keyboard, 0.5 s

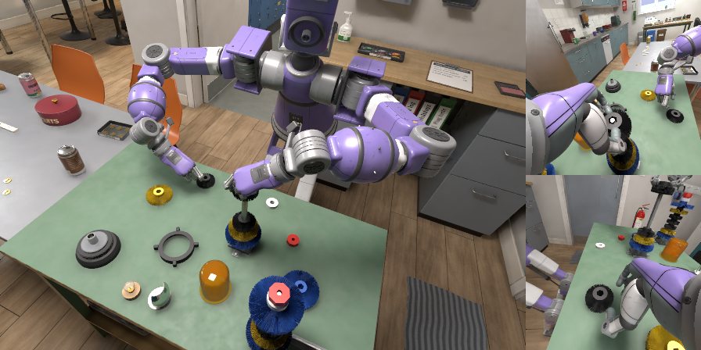R -185 724 722, 27 92 29, 73 0 -68, 30, tips 16 16 107, 16 78 107, 6 44 74, -10 40 66. L -4 530 489, -12 92 38, 96 0 30, 17, tips 18 -24 107, 17 -67 108, 6 -45 63, -10 -43 56. Base. Camera 776, 5 70 71, 100 -8 0

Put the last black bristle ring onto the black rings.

R> d17 f13 w6 L> f24 x15
